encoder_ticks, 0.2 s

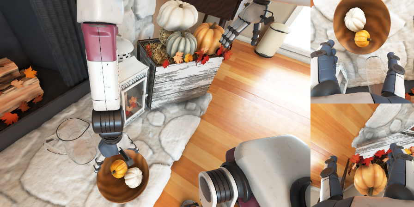R joints 165 -2 30 100 -39 -37 -36, 638 -51 693, 0 0 -100, 0 100 0, 126, tips 0 -75 145, 23 74 147, 0 74 147, -23 74 147. L joints 123 41 -15 105 -46 26 -61, 336 501 403, 0 0 -100, -44 90 0, 126, tips 0 75 145, 23 -74 146, 0 -73 146, -23 -74 147. Torso joints 9. Camera 92 468 962, 64 -22 -74, -20 -97 11
3925,2021,2395,3180,1599,1623,1639,126,0,-75,145,23,74,147,0,74,147,-23,74,147,3451,2516,1873,3242,1521,2349,1358,126,0,75,145,23,-74,146,0,-73,146,-23,-74,147,9

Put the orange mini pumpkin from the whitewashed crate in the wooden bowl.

done
